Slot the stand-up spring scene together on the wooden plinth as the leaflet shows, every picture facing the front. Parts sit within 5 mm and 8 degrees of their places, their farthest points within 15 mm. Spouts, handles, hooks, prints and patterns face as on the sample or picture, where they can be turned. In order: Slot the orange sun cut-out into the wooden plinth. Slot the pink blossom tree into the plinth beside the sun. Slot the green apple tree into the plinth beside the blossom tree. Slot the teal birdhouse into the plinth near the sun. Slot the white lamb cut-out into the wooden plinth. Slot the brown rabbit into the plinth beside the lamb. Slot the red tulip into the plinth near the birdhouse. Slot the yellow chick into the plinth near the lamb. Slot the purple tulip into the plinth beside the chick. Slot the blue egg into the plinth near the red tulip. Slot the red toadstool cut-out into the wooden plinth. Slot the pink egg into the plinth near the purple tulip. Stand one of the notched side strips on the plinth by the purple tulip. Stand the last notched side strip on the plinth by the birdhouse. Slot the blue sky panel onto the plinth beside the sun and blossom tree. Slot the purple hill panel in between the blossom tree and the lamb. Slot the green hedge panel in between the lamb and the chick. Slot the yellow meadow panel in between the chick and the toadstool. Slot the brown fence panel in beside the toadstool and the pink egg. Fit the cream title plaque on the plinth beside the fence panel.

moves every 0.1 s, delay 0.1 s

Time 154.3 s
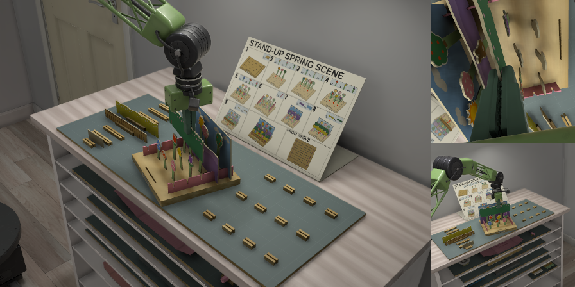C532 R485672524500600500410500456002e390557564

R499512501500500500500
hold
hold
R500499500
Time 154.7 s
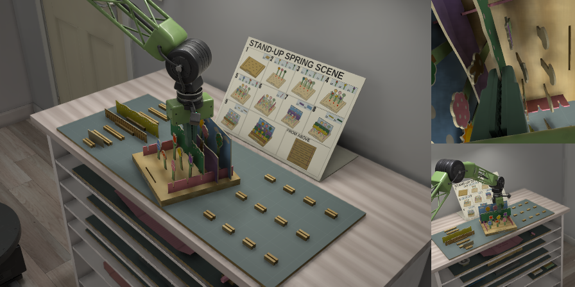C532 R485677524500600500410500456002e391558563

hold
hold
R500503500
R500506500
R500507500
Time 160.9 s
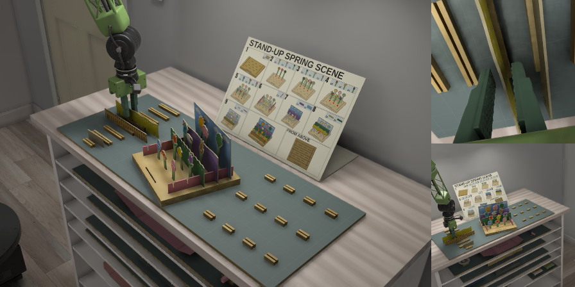C532 R433695600500600500428500431009e380529606

hold
hold
hold
hold
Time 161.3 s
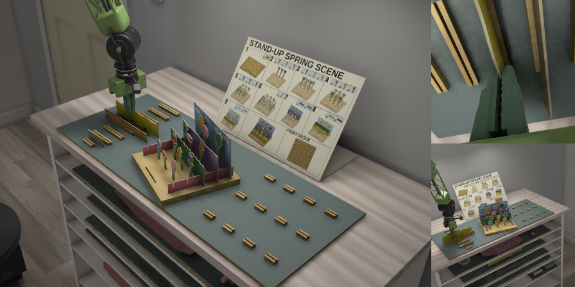C532 R433695600500600500428500431002e380529606

hold
hold
R500490500
R500479499
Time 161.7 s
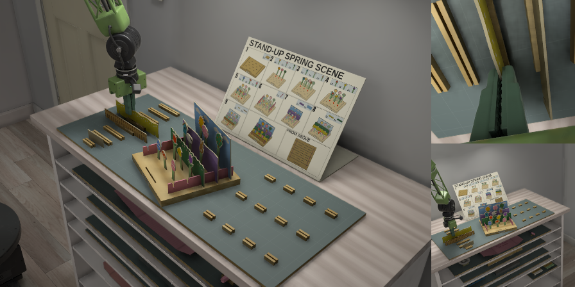C532 R433694600500600500428500431002e379528606

R503465495
R507458488
R513458476500502500500
R519465466500504500500
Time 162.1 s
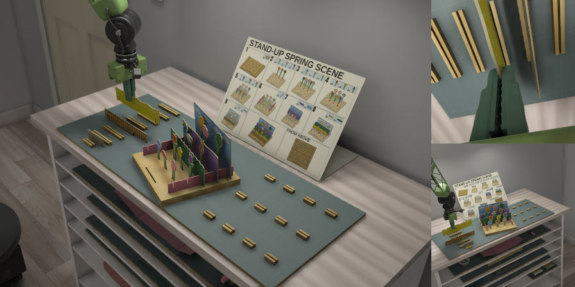C532 R435679596500600500427500431002e372521605

R523474459500506500500
R525479457500507500500
R526484455500507500500
R527488454500507499500
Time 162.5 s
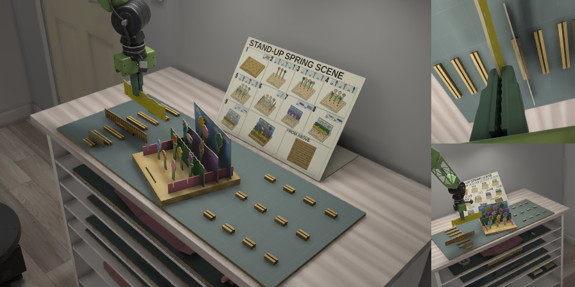C532 R446667576500600500421500439002e369520594

R527490453500507499500
R526492453500508499500
R527496453500508499500
R527499452500507499500
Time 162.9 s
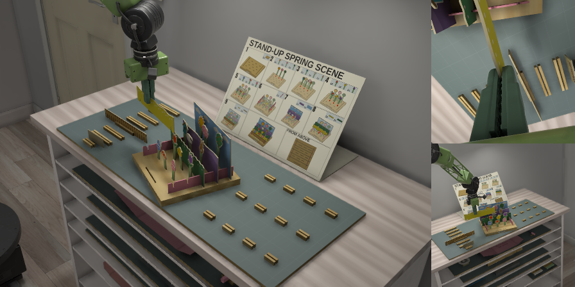C532 R457664555501600501414501449002e372527582

R527506453500506500500
R526514456500506500500
R520527466
R513535476499501499500
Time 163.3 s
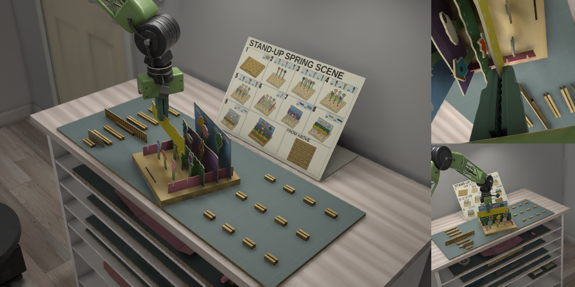C532 R467668538501600502410501456002e377536573

R507533488
R502524497
R500511500
hold
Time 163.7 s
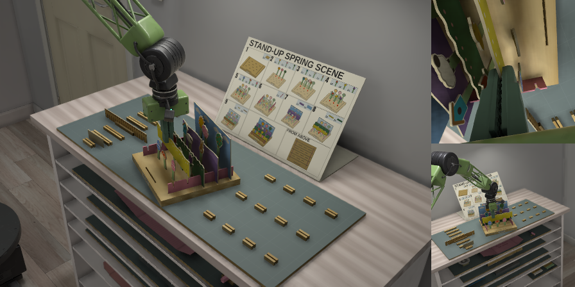C532 R469680533502600501410502456002e384546567

hold
hold
R500503501
R500506500
R500508500
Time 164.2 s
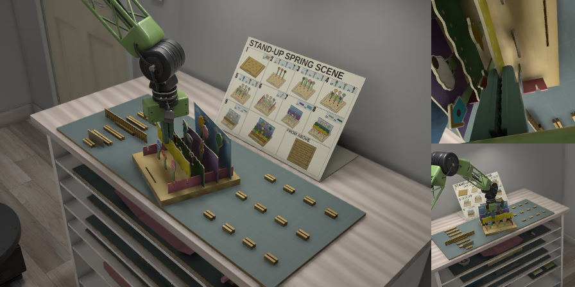C532 R469681533502600501410502456002e384547567

R500508500
R500508500
R500509500
R500509500
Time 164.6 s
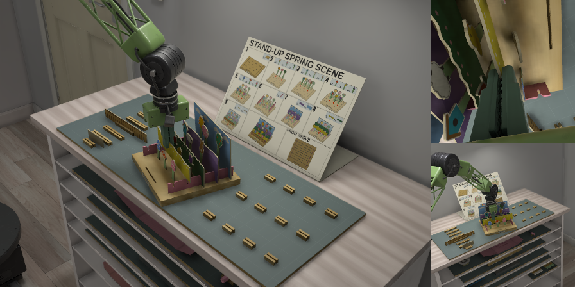C532 R469684533502600501410502456002e385548567

R500509500
R500509500
R500508500
R500507500
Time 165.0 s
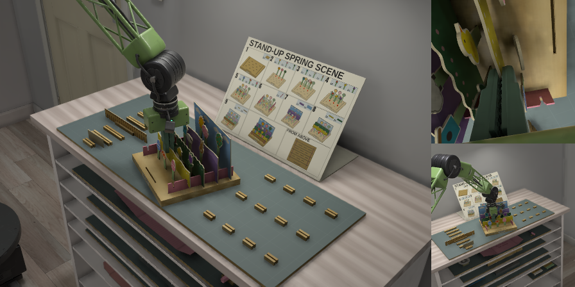C532 R469689533502600501410502456002e387551566

R500505500
R500503500
hold
hold
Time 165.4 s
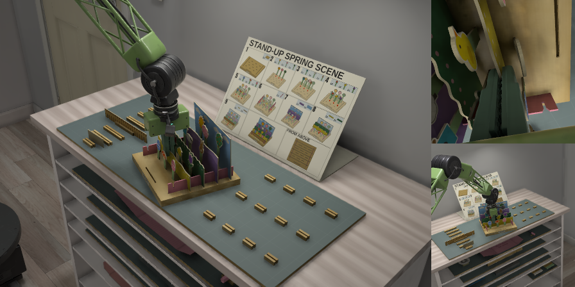C532 R469690533502600501410502456002e387552566

R500501500500500500510
R500501500500500500504
hold
hold
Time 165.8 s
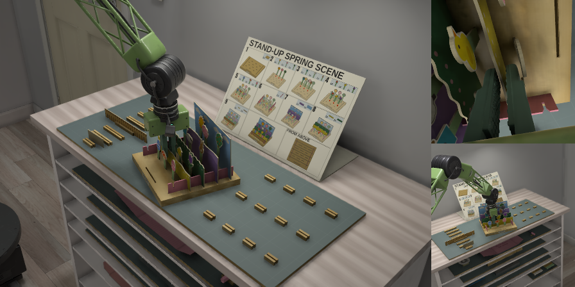C532 R469691533502600501410502456010e387552566

R500498500
R500490500
R500480500
R499469500
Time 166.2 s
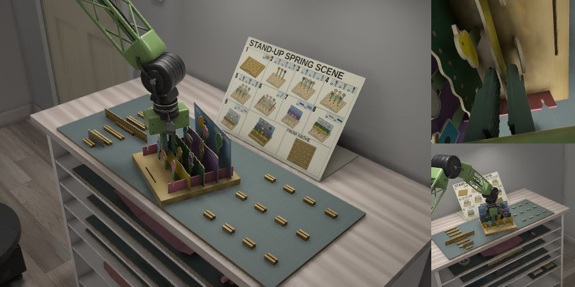C532 R469688533502600501410502456010e387551566

R499463501
R494468507
R488478515500499500500
R480489527500496501500
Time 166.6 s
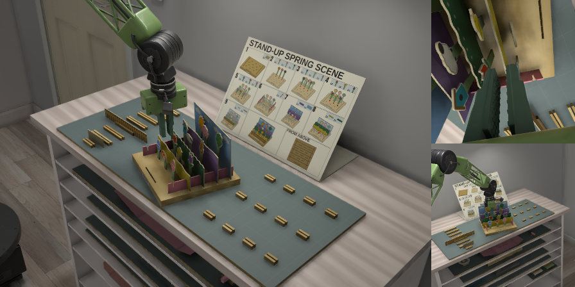C532 R467674537502600501411502455010e380540570

R473496537500493501514
R470503543500491500500
R469506542500490500500
R469508542500491501500
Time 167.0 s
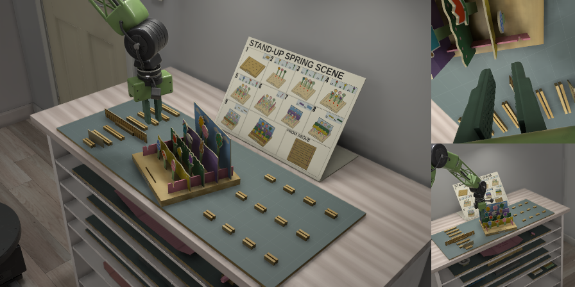C532 R454674554502600500417502444024e375530580

R470510542500491501500
R470513541500491501500
R471516539500491501500
R474523536500493501500
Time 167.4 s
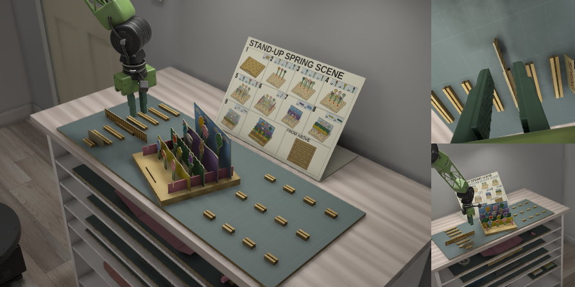C532 R442679572501600500425500434024e373525590

R479527530500496501500
R487525518
R494519508
R498510502
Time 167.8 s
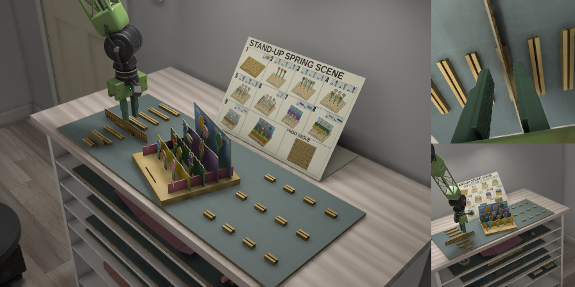C532 R436690580500600500428500431024e376528594

R500503501
hold
hold
hold
hold
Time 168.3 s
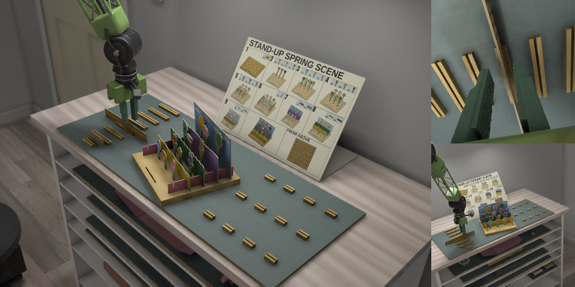C532 R436690581500600500428500431024e377528594

R500505500
R500511500
R500516500
R499517500
R500514500
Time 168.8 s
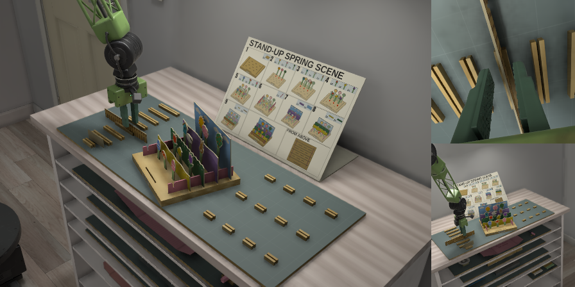C532 R435695581500600500428500431024e380532593

R500509500
hold
hold
R500500500500500500476
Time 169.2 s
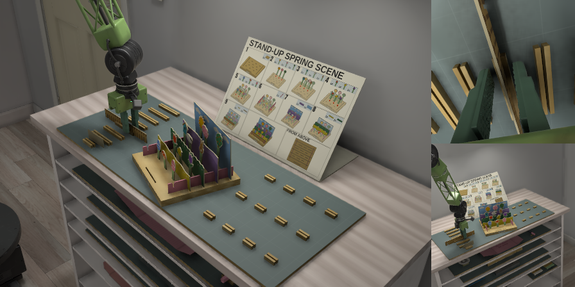C532 R435699581500600500428500431024e382534593

hold
hold
hold
hold
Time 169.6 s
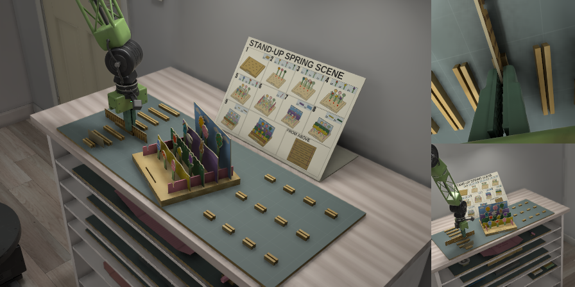C532 R435699581500600500428500431002e382534593

hold
R500490500
R501478499
R503464494
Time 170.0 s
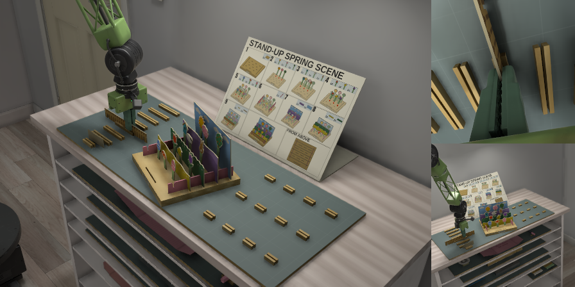C532 R436696581500600500428500431002e379531593

R507457486500501500500
R513460473500503500500
R519469461501505500500
R523480454501506499500
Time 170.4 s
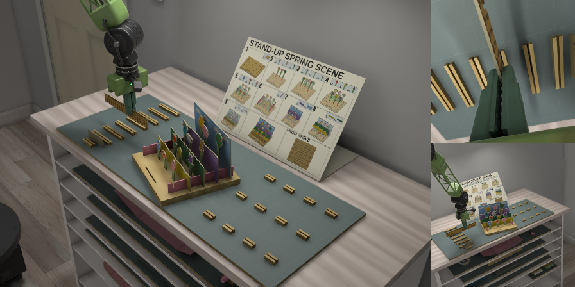C532 R439679572500600500426500433002e371524588

R524486452500507499500
R525491451500508499500
R526496451500508499500
R525499450500508499500
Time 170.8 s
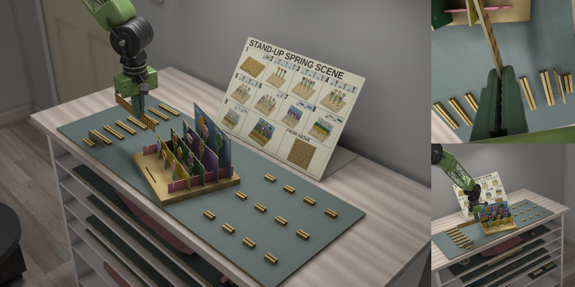C532 R450673551501600501419501442002e373529576

R525499450500508499500
R525503450500508499500
R525507451500508499500
R523514455500506499500
